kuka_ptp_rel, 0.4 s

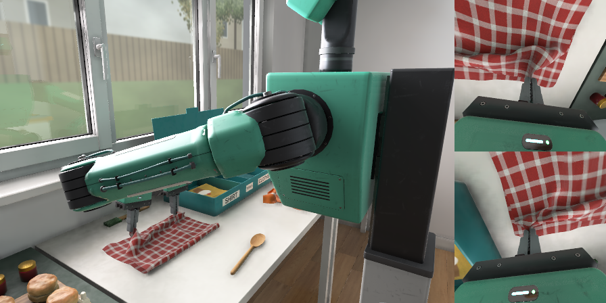R joints 74 20 -95 77 78 -74 60, 640 -57 38, 0 4 -100, 0 100 4, 2. L joints 71 24 -89 80 67 -90 57, 643 143 51, 0 20 -98, 1 98 20, 2. Torso joints 689. Base. Camera -148 732 543, 55 -80 -24, -82 -57 0

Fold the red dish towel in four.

R: PTP_REL {A1 -0.46, A2 -0.45, A3 -0.01, A4 -1.29, A5 -0.13, A6 0.41, A7 -0.76}
R: GRIP(2.2)
L: PTP_REL {A1 -1.23, A2 -1.26, A3 0.53, A4 -1.63, A5 -0.08, A6 1.75, A7 -0.35}
L: GRIP(0.5)
